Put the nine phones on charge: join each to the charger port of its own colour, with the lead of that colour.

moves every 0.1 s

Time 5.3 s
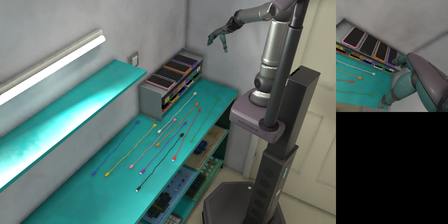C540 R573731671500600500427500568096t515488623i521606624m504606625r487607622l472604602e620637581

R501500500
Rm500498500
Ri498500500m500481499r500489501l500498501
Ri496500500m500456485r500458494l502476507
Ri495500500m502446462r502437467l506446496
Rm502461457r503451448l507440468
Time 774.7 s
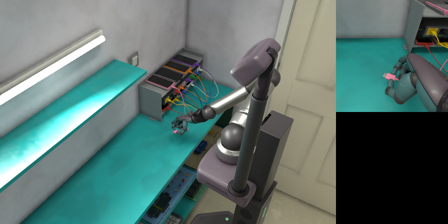C540 R516818591455583469442500582004t519533606i518560608m507544567r490542559l479540554e624719579

R536468536500522500500e518466462
R537468536500523500500
R539468537500524500500
R539468537500525500500
R539468537500526500500
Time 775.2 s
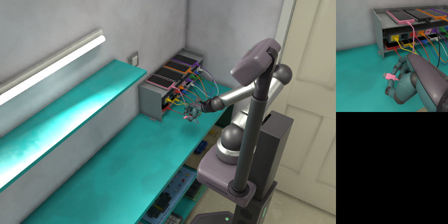C540 R531805607447584484471500596004t518533606i518560608m507544567r490542560l479540554e629705563

R539469537500526500500
R538469538500525500500m500500501
R538471539500525500500r500500501
R538476543500525500500
R537483546500525500500
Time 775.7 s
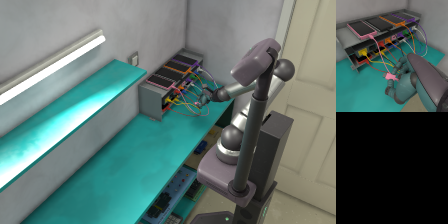C540 R546793623445583503506500600004t518533606i518560608m507544568r490542560l479540554e623691551

R536491551500524500500e482491505
R535498554500523500500e484498515
R535502555500523500500e484502521
R534505556500522500500i501496498e480503526
R526508556501521500500
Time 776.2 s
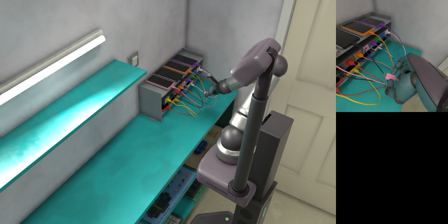C540 R561792645448583520537501593004t518533606i518560608m507544568r490542560l479540554e616689556

R515513556501519499500t500503499m500500499r500500499
R496520553501513499500i501495498m500500498l500501499
R478525548t500504498i501495497r500501498
R464528544t500505498i501494497m500500497r500501497l500501498
R458528541e471534545
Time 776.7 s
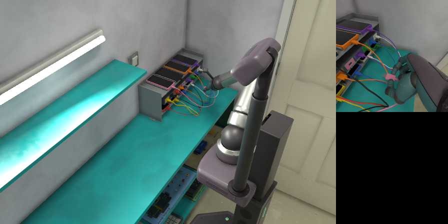C540 R560800666453583529553500585004t518533606i518559608m507544565r490542558l478541553e606697573

R459524535m500501498l500501498e472531538
R463518529500501500500r500501499e473526530
R468512525m500501499e474521523
R469508523e474518519
R470507523t499503499i500496498
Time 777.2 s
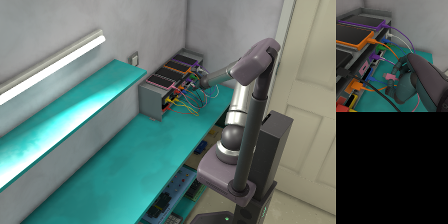C540 R546808679453583529553501585005t518533606i518559608m507545563r490543557l478542551e595707586

R471506522m500499502r500499501l501499502
R479504516m500499503r500498502
R488502508m500499503r500499503l501499503
Rm500500502l500499502
hold
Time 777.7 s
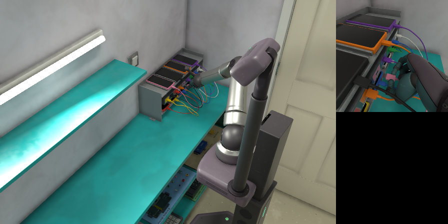C540 R538809686453583529553500585004t517533607i518560608m507544566r490542560l479541554e588712590

hold
hold
hold
R500498498
hold
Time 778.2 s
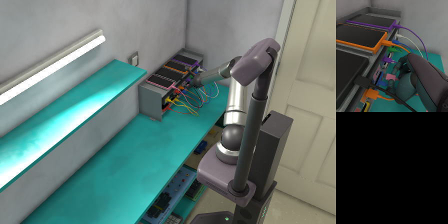C540 R538809686453583529553500585004t517533607i518560608m507544567r490542560l478540554e588712590

hold
R500499498
hold
hold
R500498501500502500500
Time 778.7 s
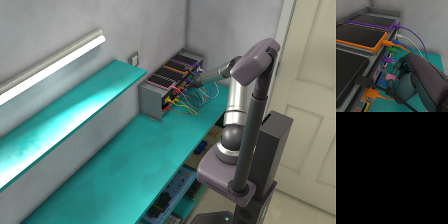C540 R538809686453583529553500585004t517533607i518560608m507544567r490542560l478540554e588712590

R499498504501504499500
R495497506
R492498506
R492498503500501500500
R494499500
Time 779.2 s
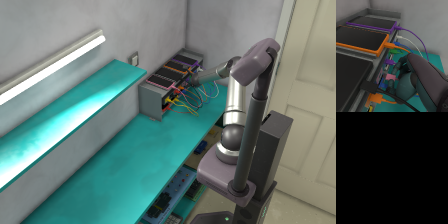C540 R536809688455584531556499583004t517533607i518560608m507544567r490542560l478540554e586713591

hold
hold
hold
hold
hold
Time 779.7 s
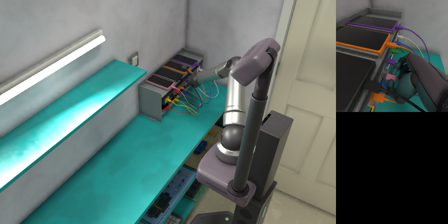C540 R535809688455584531556500583004t517533607i518560608m507544567r490542560l478540554e585713591

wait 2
R500499499
R499499499501501500500
R498499500
R497498501
R496498501
R497498501
